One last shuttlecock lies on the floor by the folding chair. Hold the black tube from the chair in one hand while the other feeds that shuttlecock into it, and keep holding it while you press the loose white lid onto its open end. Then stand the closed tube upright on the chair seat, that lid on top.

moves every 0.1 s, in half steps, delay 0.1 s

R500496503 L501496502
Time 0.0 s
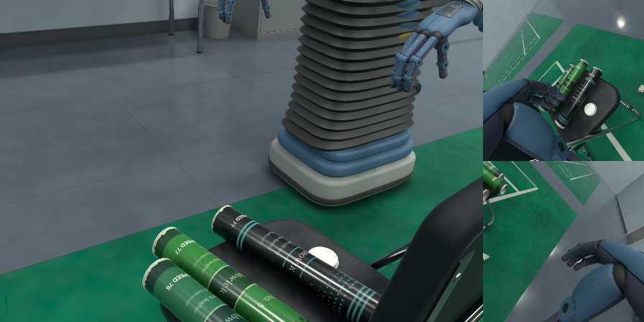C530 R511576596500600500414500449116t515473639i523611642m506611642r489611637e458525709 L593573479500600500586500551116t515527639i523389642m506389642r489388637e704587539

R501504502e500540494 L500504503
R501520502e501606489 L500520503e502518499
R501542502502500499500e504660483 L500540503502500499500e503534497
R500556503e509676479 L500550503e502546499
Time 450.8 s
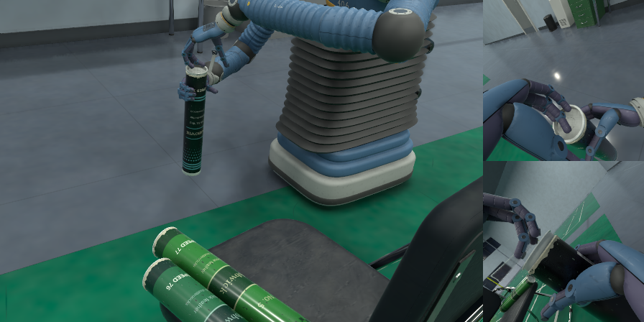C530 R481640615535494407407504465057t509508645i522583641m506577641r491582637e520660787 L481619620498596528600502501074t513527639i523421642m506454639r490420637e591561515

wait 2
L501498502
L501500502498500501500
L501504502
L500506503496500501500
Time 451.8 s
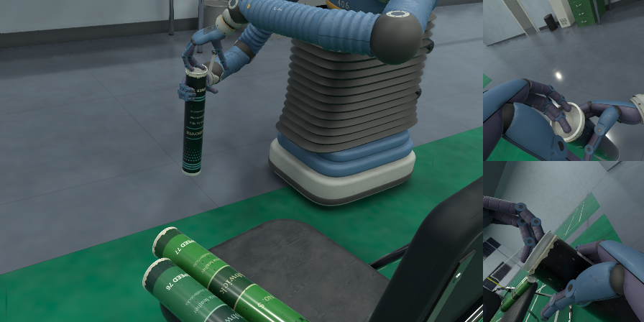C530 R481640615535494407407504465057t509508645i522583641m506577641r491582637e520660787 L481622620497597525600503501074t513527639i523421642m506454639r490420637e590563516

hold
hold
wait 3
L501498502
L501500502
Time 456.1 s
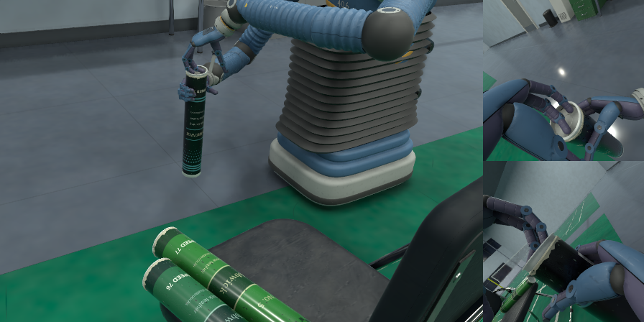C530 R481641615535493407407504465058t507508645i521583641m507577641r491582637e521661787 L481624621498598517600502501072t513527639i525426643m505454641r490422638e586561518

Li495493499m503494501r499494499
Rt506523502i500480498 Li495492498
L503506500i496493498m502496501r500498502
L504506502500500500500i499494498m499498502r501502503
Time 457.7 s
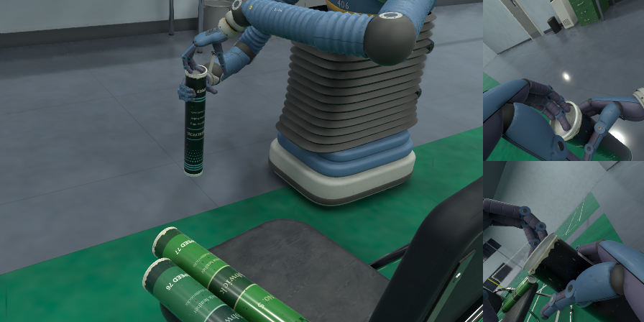C530 R481641615535492407407505465055t510510646i521583641m507577641r491581637e521661787 L481625621492598516600508501076t513527639i521421641m507451638r487416636e587564517

Li501500501m498504502r504506503
Li504503502m498508500r502505501
L502504499i504507502m499508500r500501499
L503502500503500497500i504507502m500505501r498498498
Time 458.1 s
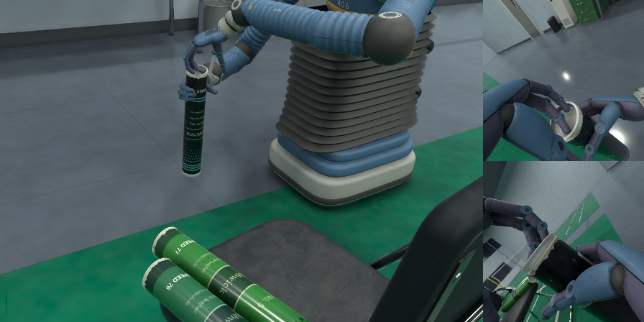C530 R481641615535493407407504465055t508510646i521583641m507577641r491581637e521660787 L481625621492598516600508501073t513527639i522421641m505457638r491423639e587564517

L503500500505500496500i504507502m500499503
L504498499505500496500i503505502m502492504r498495499
L504496499506502495500i501502501m502489504r497493499
L503494500506502495500i497498499m502491502r497492499
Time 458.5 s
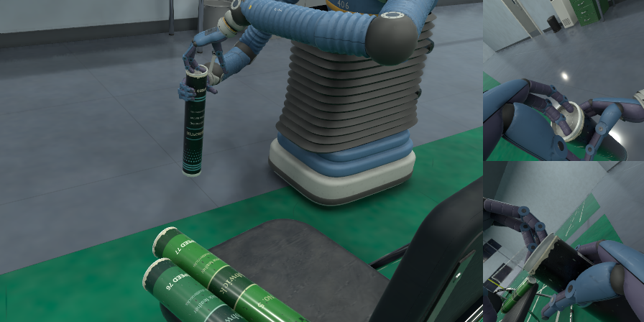C530 R481640615535492407406504465056t509510646i521583641m507577641r491581637e521661787 L481624620493598519600507501071t513527639i526425644m506457640r489421637e588563517

L502492499507500496500i495494498m502491501
L502488499506500498500i495493497m501493500r501498501
L500484497506500498500i499498499m499497500r503504502
L502478499i501502500m498504499r503507502e502486499
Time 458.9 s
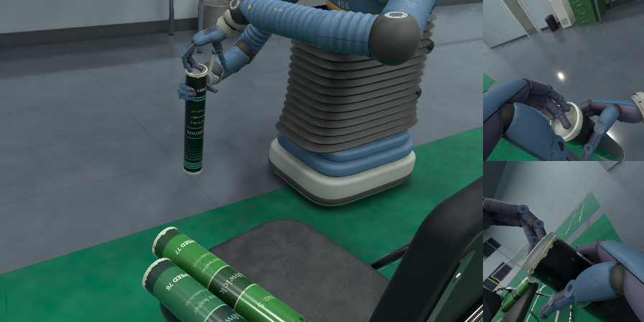C530 R481640615535493407407504465056t511510646i522583641m507577641r491580637e520660787 L481622620496597523600504501079t513527639i521419641m508447641r488415637e589563516

Rt501521500 L502474499m499506499r501505500
L502474499m500506499
L502482499m500503500
L502486499r500499500
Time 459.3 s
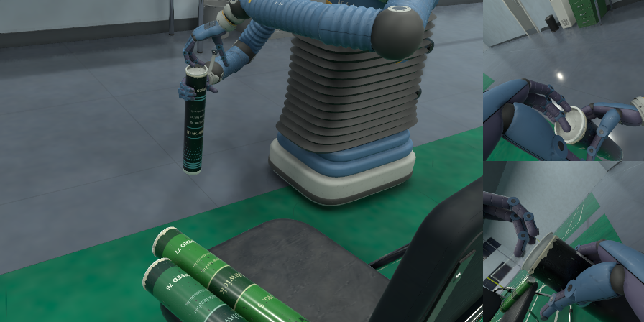C530 R481640615535494407407504465057t511508646i522583641m507577641r491581637e520660787 L481618620496597524600504501075t513527639i523422642m506453640r490422638e590560516

L502488499
hold
hold
L501498502
hold
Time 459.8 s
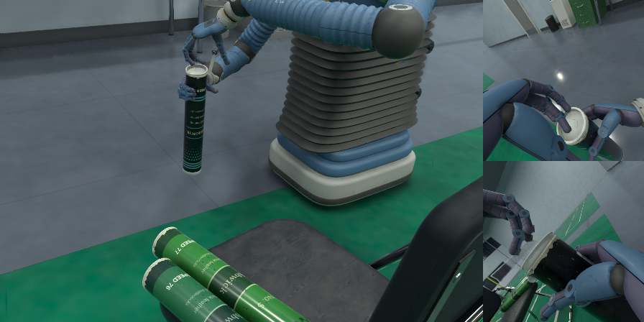C530 R481640615535494407407504465057t510508645i522583641m507577641r491581637e520660787 L481617620496597524600504501074t513527639i523422642m506453640r490421638e590559515

Rt501522501
Lm500492499
hold
Lm500492500
Lm500490502
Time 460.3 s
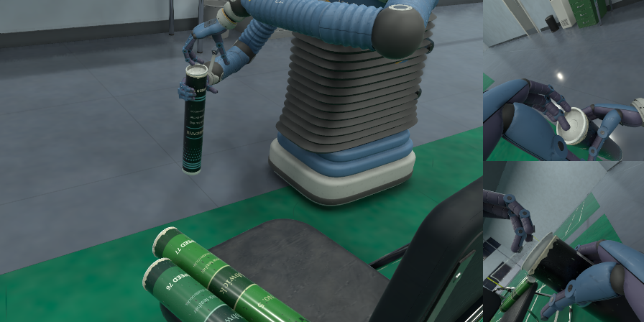C530 R481640615535494407407504465057t510508646i522583641m507577641r491581637e520660787 L481617620496597524600504501077t513527639i523422642m506447639r490421638e590559516

Lm500489502
Lm500489502
Lm500489501
Lm500489501
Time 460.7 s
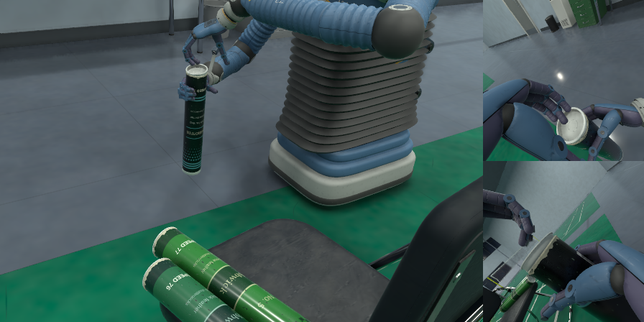C530 R481640615535494407407504465057t510508646i522583641m507577641r491581637e520660787 L481617620496597524600504501084t513527639i523422642m506435641r490421638e590559516

Lm500489500
Lm500489500
Lm500489500
Lm500492500
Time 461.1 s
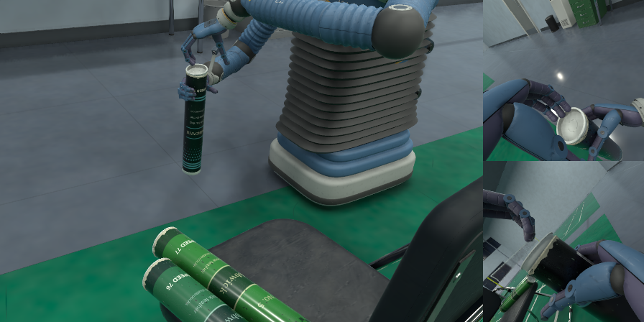C530 R481640615535494407407504465057t510508646i522583641m507577641r491581637e520660787 L481617620496597524600504501091t513527639i523422642m506420642r490421638e590559516

hold
L500496500500498500500t502494502i500489500m500497500r500489500
L500496500499496498500t502490503
L500496500499490498500t502488502
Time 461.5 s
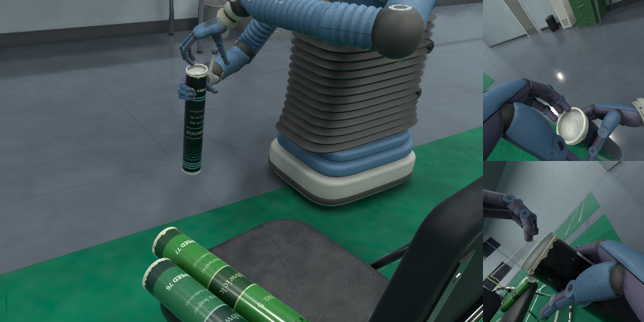C530 R481640615535494407407504465057t510508646i522583641m507577641r491581637e520660787 L481617620496597524600504502095t513526639i523419642m506412642r490418638e590559516

L497494500497484497500t501490503
L496494498497482497500t500490501
L494494500497480497500t500493502i500502500m500501500
Rt500521500i500481498r499495500 L496496498496478495500t500489503i500506500m500503500e477496510
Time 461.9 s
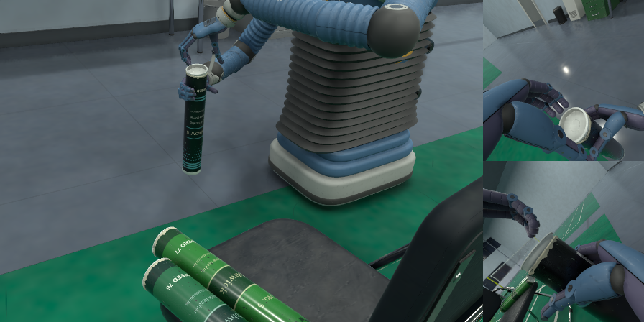C530 R481640615535494407407504465057t510508646i522583641m507577641r491581637e520660787 L480616619496597522599502512086t515512642i523411642m506411642r490410638e588559517

L495494497496478495500t500498499i500500501m499500500
L493494498496478495500t500499499i500501500m500501500
L494492500496478495500t500502497i500497500m500498500
Rt503523501r500495499 L496494498496478495500t500500499
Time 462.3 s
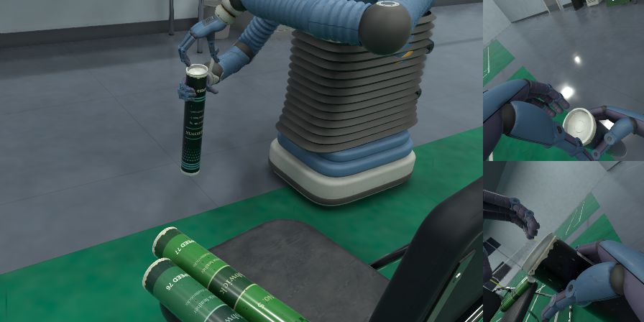C530 R481640615535494407407504465059t508507645i522583641m507577641r491581637e520660787 L479616618496598520596499528079t515506643i523413642m506412642r490410638e583558519

L496496498497478497500
L494496500497478497500e473496515
L493498498496478495500
L493498498495478497500
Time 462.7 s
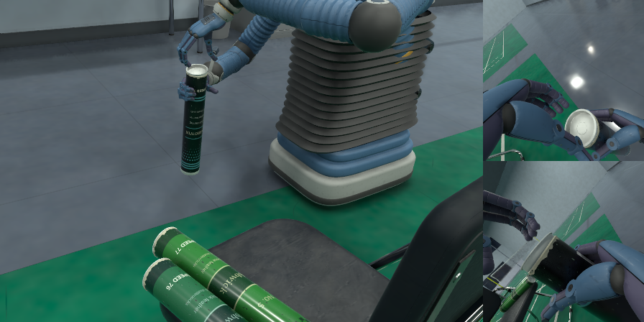C530 R481641615535494407407504465059t508506644i522583641m507577641r491582637e520660787 L478616618495598517590496544080t515506642i523412642m506411642r490410638e578557521

Rt504523502 L496502498495478497500
L496502498496478495500
L494500500496478495500
L493500498497478497500e475498516
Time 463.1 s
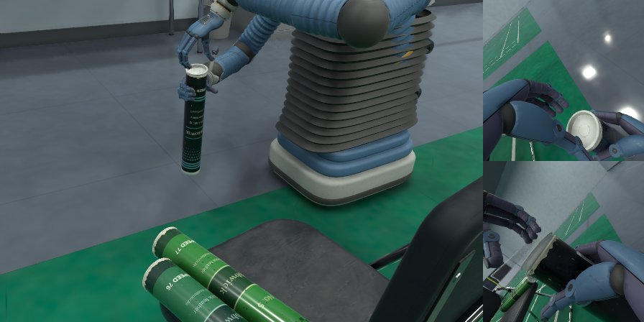C530 R481640615535494407407504465058t510508645i522584641m507577641r491581637e520660787 L476617617496599514581495558080t515506642i523411642m506411642r490410638e572557525

L493500498497480497500
L496500498496480495500
L497502500496480495500
L496502498497482497500
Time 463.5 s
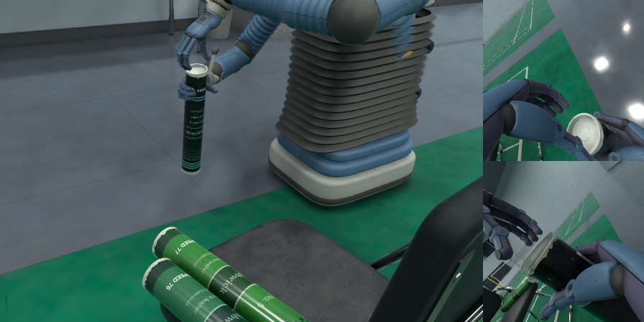C530 R481640615535494407407504465057t510508645i522584641m507577641r491581637e520660787 L475617617497599511571494570080t515506642i523411642m506411642r490410638e567556528

L496500498499488498500
L500498500499494498500
hold
hold
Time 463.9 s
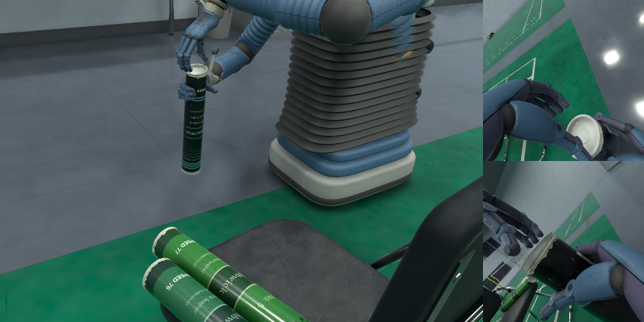C530 R481640615535494407407504465057t510508645i522584641m507577641r491581637e520660787 L474618616498599510564494577080t515506642i523411642m506411642r490410638e564557530

hold
L503494503
L505494506
L511492509
L513490512
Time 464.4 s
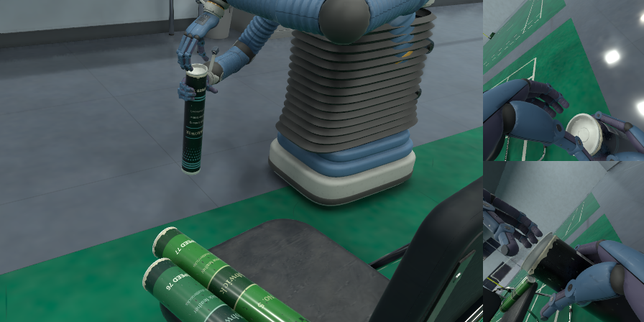C530 R481640615535494407407504465057t510508645i522584641m507577641r491581637e520660787 L474618617498600509564494577080t515506642i523411642m506411642r490410638e564557530

L512490511
L509492508
Rt501521501i499480498
hold
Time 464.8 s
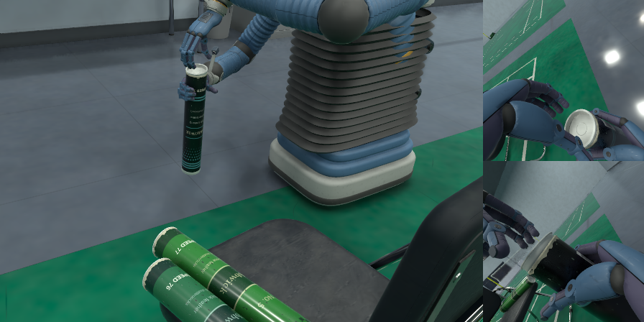C530 R481640615535494407407504465057t510508645i522584641m507577641r491581637e520660787 L476617619498600509564494577080t515506642i523411642m506411642r490410638e563557531

hold
Lt500501500i500487500m500485501r500485499
Li500485499m500485500
Li500486499m500484500r499485499
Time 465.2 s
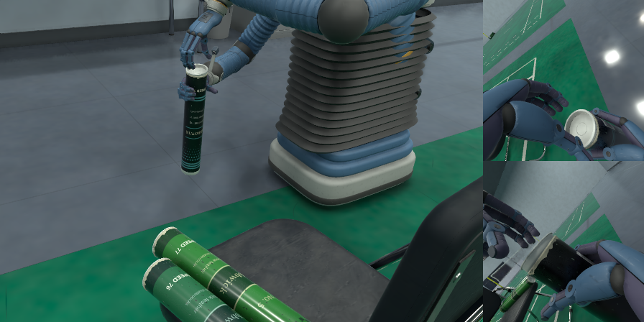C530 R481640615535494407407504465057t509509646i522583641m507577641r491581637e520660787 L476617619498600509564494577089t515507642i523404642m506402643r490401637e563557531

Lt500501500i500491499m500487499r499491500
Li500494500m500490500r500493500
Lt500500498i500495500r500494500
Lt500496502i500495500m500498500r500496500
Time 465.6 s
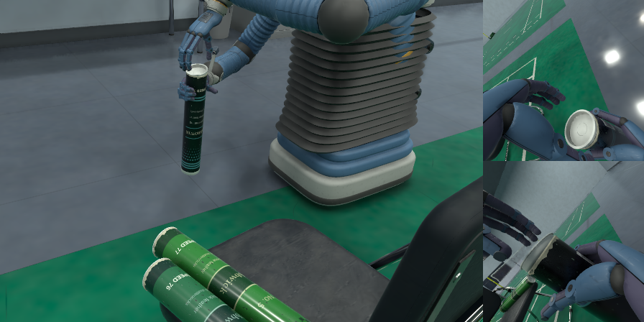C530 R481640615535494407407504465057t509509646i522583641m507577641r491581637e520660787 L476617619498600509564494577103t515506643i523391641m506386642r489388637e563557531

Lt500496503i500495500r500497500
hold
Lt501496501
Lt501496501
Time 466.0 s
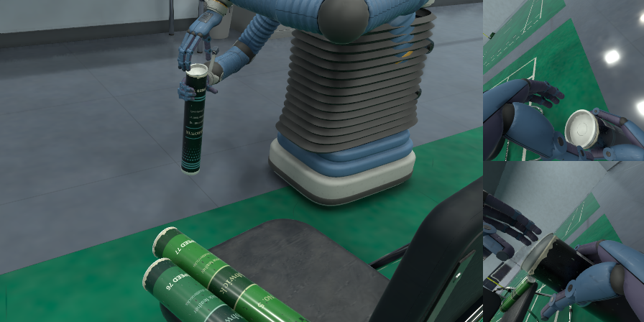C530 R481640615535494407407504465057t509509646i522583641m507577641r491581637e520660787 L476617619498600509564494577102t515503646i523385641m506385642r489385637e563557531

Lt501496501
Lt500496501i500504501m500492500r500508501
Lt500496501r500509501
Lt500496500m500493499r500508500
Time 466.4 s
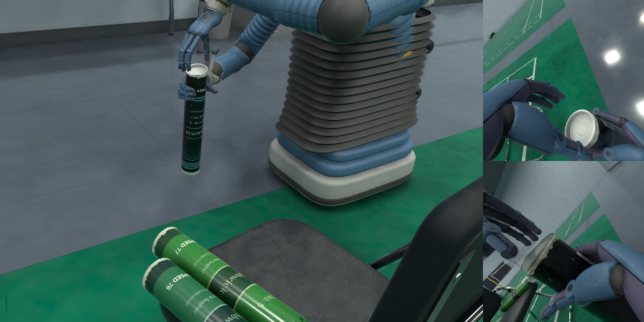C530 R481640615535494407407504465057t509509646i522583641m507577641r491581637e520660787 L476617619498600509564494577099t516498647i523387642m506380643r489389638e563557531

Lr500505500
Lt501497500
Lt501496501
hold
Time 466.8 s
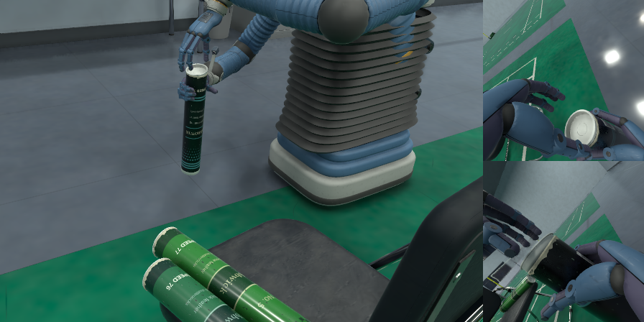C530 R481640615535494407407504465057t509509646i522583641m507577641r491581637e520660787 L476617619498600509564494577096t516493647i523389642m506376642r489396638e563557531

Lt500496500
Rt503521501 Lt500503499
Lt500503499
Lt500497501
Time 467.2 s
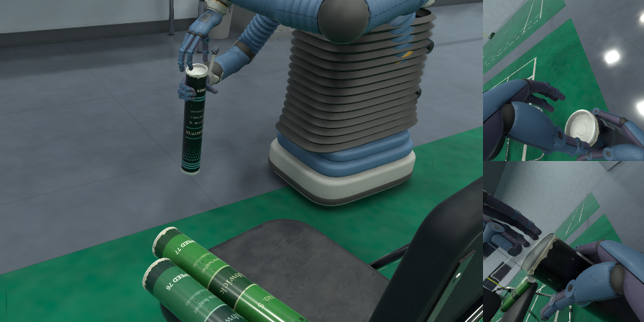C530 R481640615535494407407504465057t510509646i522583641m507577641r491581637e520660787 L476617619498600509564494577094t517491647i523389642m506376642r489396638e563557531

Lt500496501
Lt500496501
hold
L502486499501502502500t500498500e505492496
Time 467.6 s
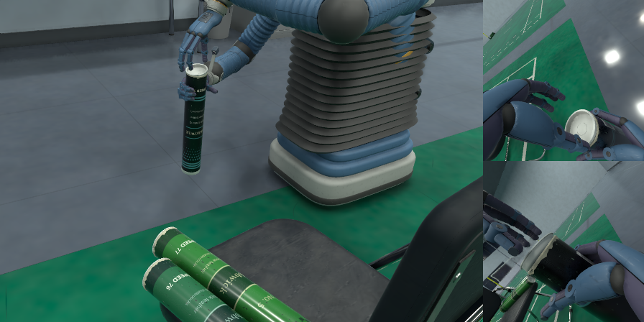C530 R481640615535494407407504465057t510509646i522583641m507577641r491581637e520660787 L476617619498600509564494577091t517488648i523389642m506376642r489396638e563557531

L502476496501510502500
L502472490504524502500t500498500
L501478486507538502500
L502488480508548503500e558506461
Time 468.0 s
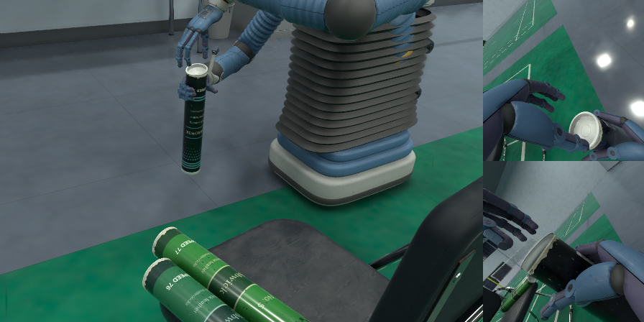C530 R481640615535494407407504464057t510509646i522583641m507577641r491581637e520660787 L476613618499599512573493568089t517486648i523389642m506376642r489396638e566554529

L500494482510556505500t501498500e564510461
L499498480510560505500e565516462
L499498480512562505500e562518468
L500502482512562505500t500498500e555520472
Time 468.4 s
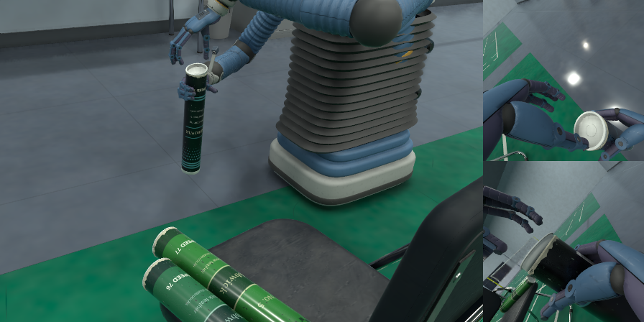C530 R481640615535494407407504465057t510509646i522583641m507577641r491581637e520660787 L476612614502598517594492532087t518484648i523389642m506376642r489396638e579555521

L499498480512560505500
L497498481511560504500
L498498483512560505500t500498500
L498502486512560505500
